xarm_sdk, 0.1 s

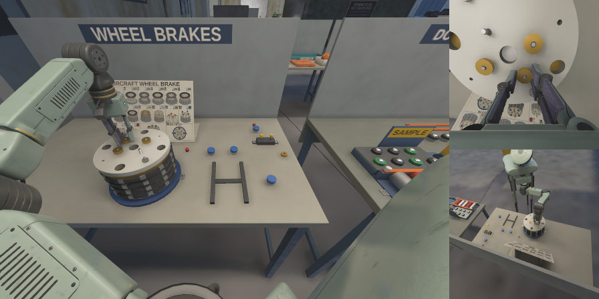R 803 -18 180, 0 0 -100, 36 93 0, 27. Base. Head -34 40. Camera 226 -48 510, 63 -43 -64, -56 -83 0
arm.set_servo_cartesian([803.3, -18.1, 179.6, 179.9, 0.0, 159.0])
arm.set_gripper_position(195)
base.move(0.0, 0.0, 0.0)
head.move(-34.3, 40.0)

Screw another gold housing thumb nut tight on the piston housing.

arm.set_servo_cartesian([803.8, -17.2, 178.6, 179.9, 0.0, 161.5])
arm.set_gripper_position(267)
base.move(0.1, 0.1, 0.0)
